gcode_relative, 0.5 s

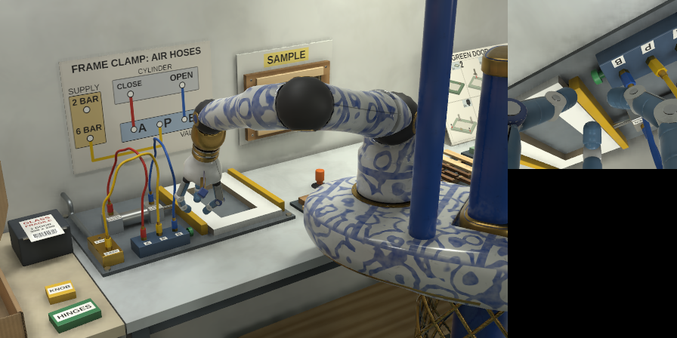R 468 147 916, 30 -15 -94, 95 9 29, 32, tips 0 -24 147, 21 12 147, -20 12 147. Base. Camera -359 1292 1587, 47 -80 -38, -87 -50 -2

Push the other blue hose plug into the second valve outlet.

G91 G1 X-45.7 Y-74.5 Z13.7 A0.0 B0.0 C0.0 S58.9
M100 (thumb) 0.0 -6.8 0.1
M100 (index) 6.0 3.6 0.0
M100 (middle) -5.9 3.6 0.0
